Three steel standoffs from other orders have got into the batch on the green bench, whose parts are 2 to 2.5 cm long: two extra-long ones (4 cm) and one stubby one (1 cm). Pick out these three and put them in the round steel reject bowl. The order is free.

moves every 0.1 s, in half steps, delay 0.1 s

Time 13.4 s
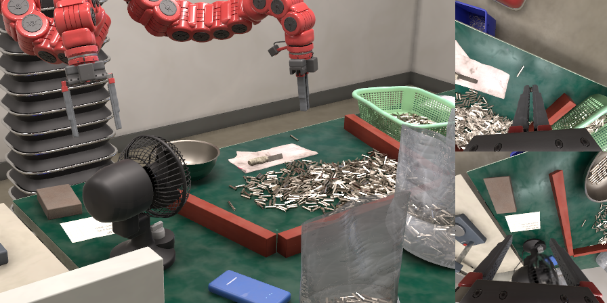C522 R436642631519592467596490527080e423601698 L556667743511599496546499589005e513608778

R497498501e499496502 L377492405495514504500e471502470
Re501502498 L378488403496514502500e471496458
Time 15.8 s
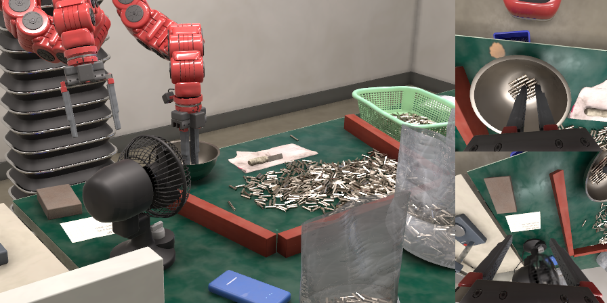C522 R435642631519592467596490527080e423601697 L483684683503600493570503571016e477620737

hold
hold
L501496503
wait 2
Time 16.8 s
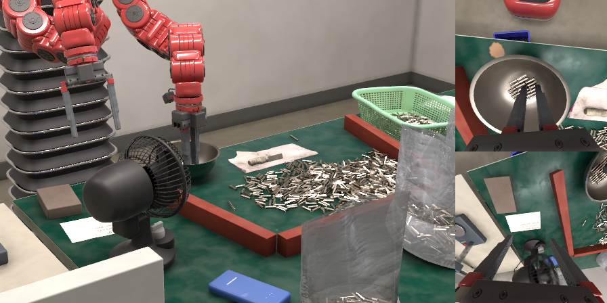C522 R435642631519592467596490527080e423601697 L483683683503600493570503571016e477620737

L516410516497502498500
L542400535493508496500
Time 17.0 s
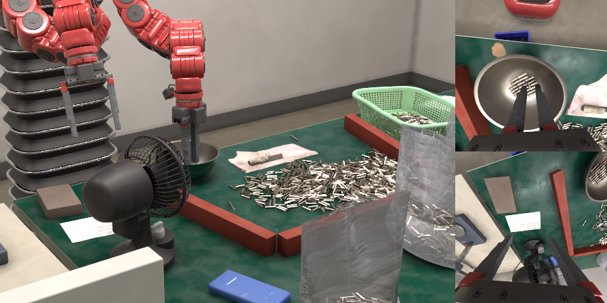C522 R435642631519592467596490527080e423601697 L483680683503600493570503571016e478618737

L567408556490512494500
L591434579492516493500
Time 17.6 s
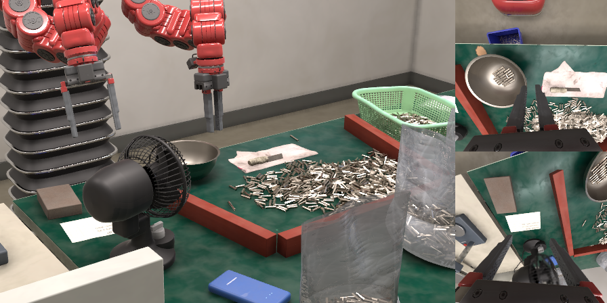C522 R435642631519592467596490527080e423601697 L500664697507599487576503564019e494609753

L617506601506518497500
Re499498497 L619506602506518497500e543504570
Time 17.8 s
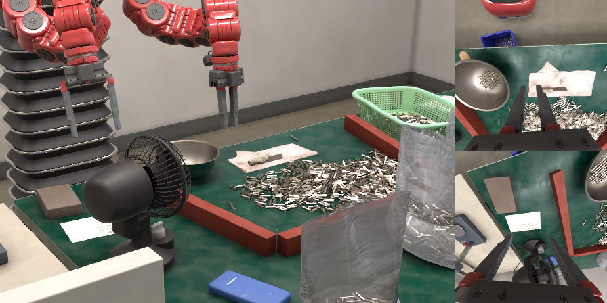C522 R435642631519592467596490527080e423601697 L509665704507599488580502560020e498608759

L619506602507518495503e541508565
L619508602507516495500e537512556
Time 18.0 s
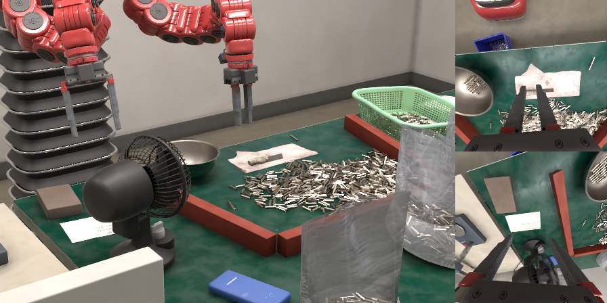C522 R435642631519592467596490527080e423601697 L518665712507599490582500557020e502608765

Re501502498 L617510601507516495500e533510547
L617516601508516498500
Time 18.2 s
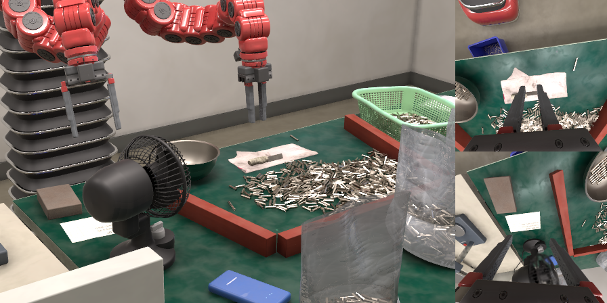C522 R436642631519592467596490527080e423601697 L527666720507599491585498553023e505609770

R499498502 L611526596509518500500
L598542586511514504500
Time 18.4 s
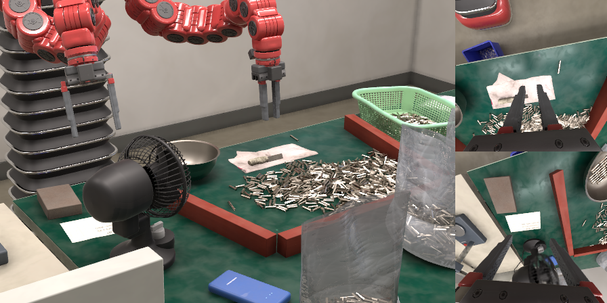C522 R435642631519592467596490527080e423601697 L536667727508599493587497549023e508609774

R499498502 L578554570511512509500
L551558548511506509500
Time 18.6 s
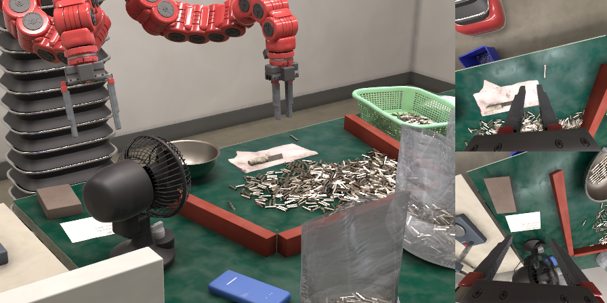C522 R436642631519592467596490527080e423601697 L545670734506600494589497545023e510610775

L528552527508504509500
L509538512
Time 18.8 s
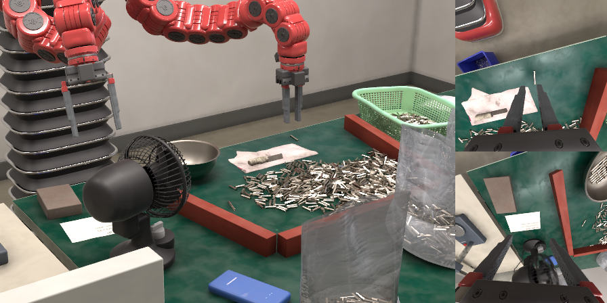C522 R436642631519592467596490527080e423601697 L550674739503600497590499543023e511611772

hold
hold
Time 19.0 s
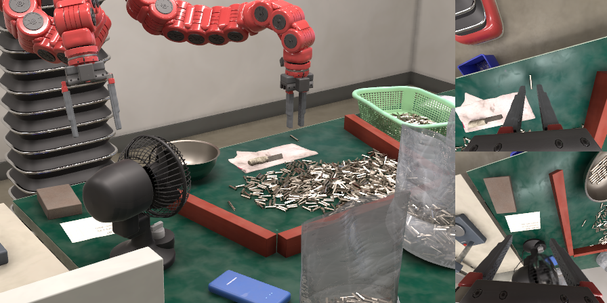C522 R436642631519592467596490527080e423601697 L552678740500600499591501542023e511612770

hold
hold
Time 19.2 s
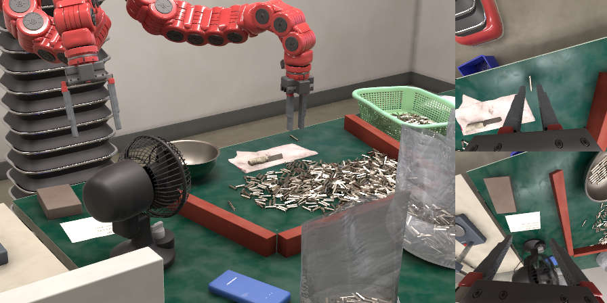C522 R436642631519592467596490527080e423601697 L552679740500600499591500542023e511613769

hold
hold
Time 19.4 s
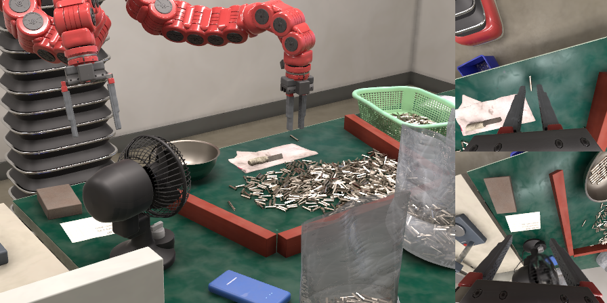C522 R436642631519592467596490527080e423601697 L552679740500600500591500542023e511613769

hold
L496496500
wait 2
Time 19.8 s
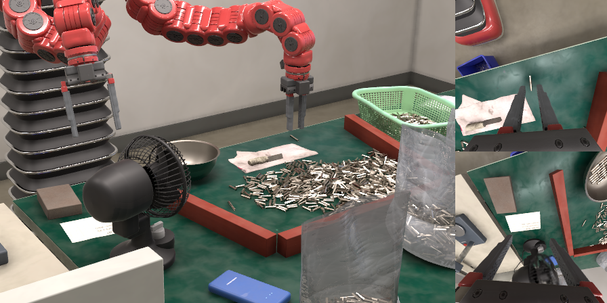C522 R436642631519592467596490527080e423601697 L552679740500600500591500542023e511613769

hold
hold
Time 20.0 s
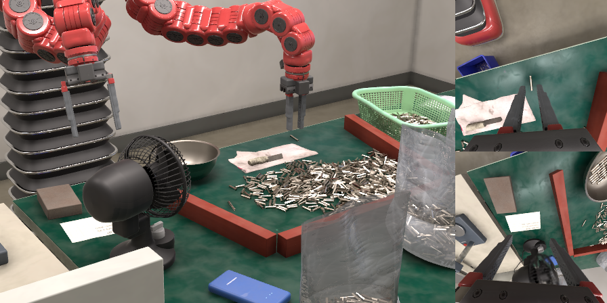C522 R436642631519592467596490527080e423601697 L552679740500600500591500542023e511613769

L497512501
L496526502502502501500
L496538502
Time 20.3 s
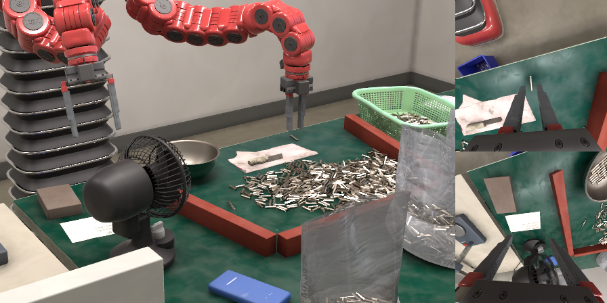C522 R436642631519592467596490527080e423601697 L552679740500600500591500542023e511613769

L496538502
L496530502
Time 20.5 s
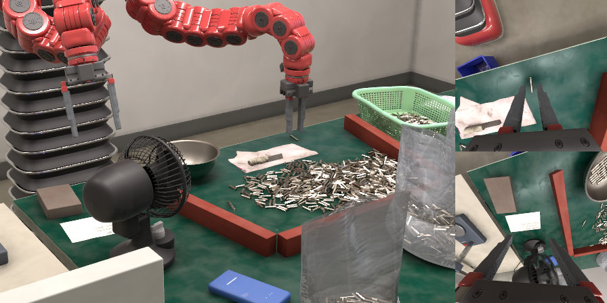C522 R436642631519592467596490527080e423601697 L551682740500600500591500541023e511614768

L499520502
L499510502
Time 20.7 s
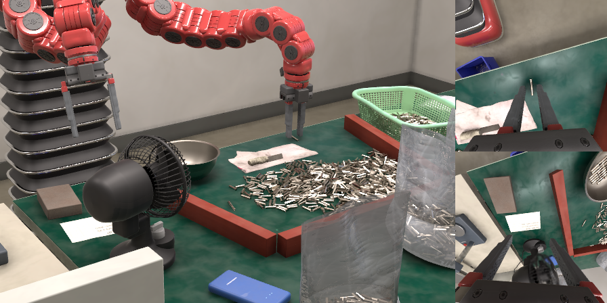C522 R436642631519592467596490527080e423601697 L551685740499600500591500541023e510616768

L499504502
hold
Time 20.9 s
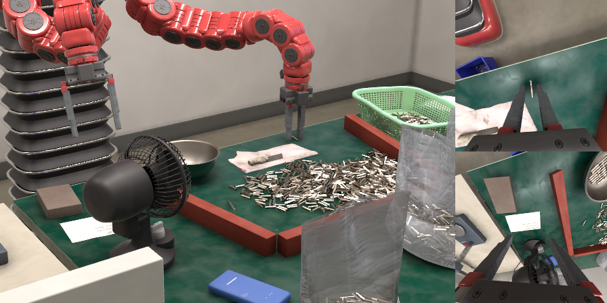C522 R436642631519592467596490527080e423601697 L551687740500600501591500541023e510617767

L499498502500500500476
hold
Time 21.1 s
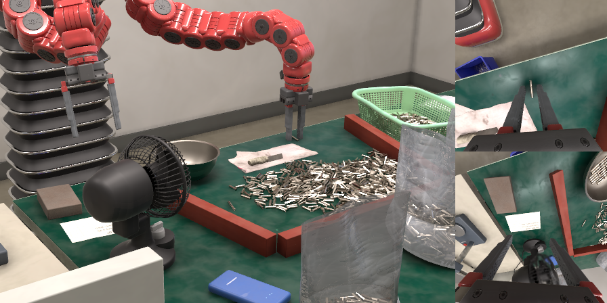C522 R436642631519592467596490527080e423601697 L551687740500600500591500541023e510617768

hold
hold
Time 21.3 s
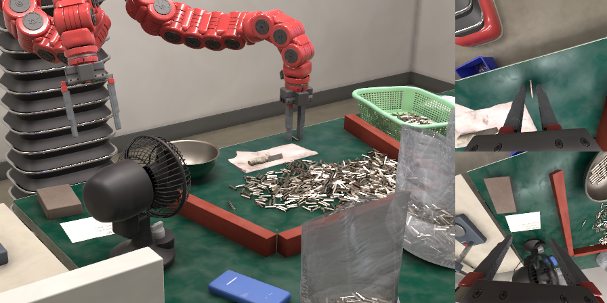C522 R436642631519592467596490527080e423601697 L551687741500600501591500541015e510617767

hold
hold
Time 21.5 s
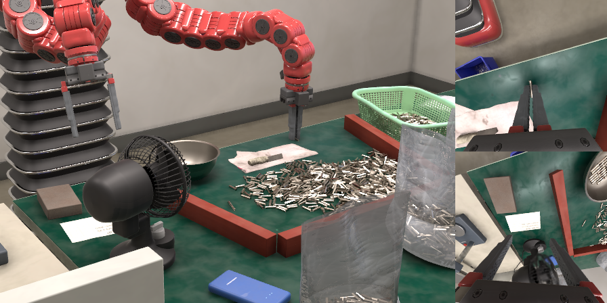C522 R436642631519592467596490527080e423601697 L551687741500600501591500541005e510617767

L497498501
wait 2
L497480501
L495460497
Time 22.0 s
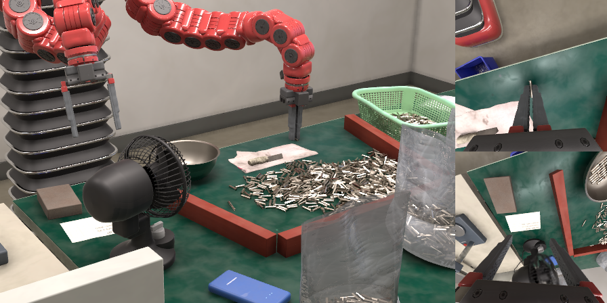C522 R436642631519592467596490527080e423601697 L551687740500600501591500541004e510617767

L485428489498500496500
L472408477497500494500
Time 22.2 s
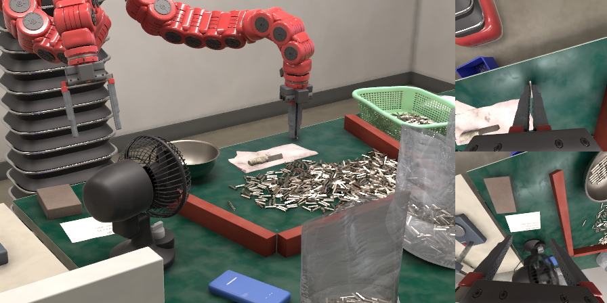C522 R436642631519592467596490527080e423601697 L551684740500600500591500541004e510616768

L446404458493502492500
L423414440492502491500
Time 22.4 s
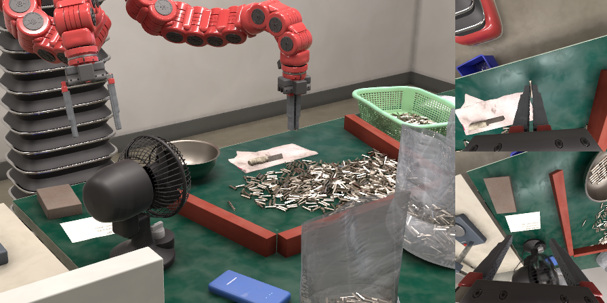C522 R436642631519592467596490527080e423601697 L549677738502600499591498541004e510613770

L401438423492502493500
L386458412492502498500
